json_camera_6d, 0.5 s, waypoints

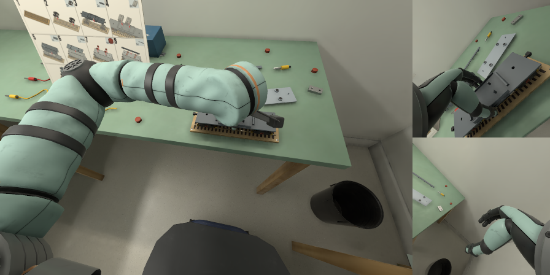R 476 -151 25, 6 49 87, 18 -86 47, 54, tips 13 6 105, 18 72 105, 4 73 106. L 80 -58 419, 6 49 87, -19 86 -47, 57, tips 13 -5 105, 18 -74 105, 3 -74 105. Base. Camera 1199, -6 -49 -87
{"right": {"position": [0.476, -0.151, 0.025], "rotation": [-0.981, -0.133, 0.140, 0.185, -0.862, 0.472], "gripper": 0.054, "thumb": [0.013, 0.006, 0.105], "index": [0.018, 0.072, 0.105], "middle": [0.004, 0.073, 0.106]}, "left": {"position": [0.080, -0.058, 0.419], "rotation": [0.981, 0.135, -0.139, -0.186, 0.862, -0.471], "gripper": 0.057, "thumb": [0.013, -0.005, 0.105], "index": [0.018, -0.074, 0.105], "middle": [0.003, -0.074, 0.105]}, "base": [0.000, 0.000, 0.000]}

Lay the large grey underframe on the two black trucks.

{"right": {"position": [0.476, -0.151, 0.025], "rotation": [-0.981, -0.134, 0.140, 0.185, -0.862, 0.472], "gripper": 0.055, "thumb": [0.013, 0.005, 0.105], "index": [0.018, 0.072, 0.105], "middle": [0.004, 0.073, 0.106]}, "left": {"position": [0.081, -0.056, 0.427], "rotation": [0.979, 0.139, -0.149, -0.194, 0.861, -0.470], "gripper": 0.042, "thumb": [0.014, -0.027, 0.103], "index": [0.018, -0.060, 0.104], "middle": [0.004, -0.065, 0.104]}, "base": [0.000, 0.000, 0.000]}
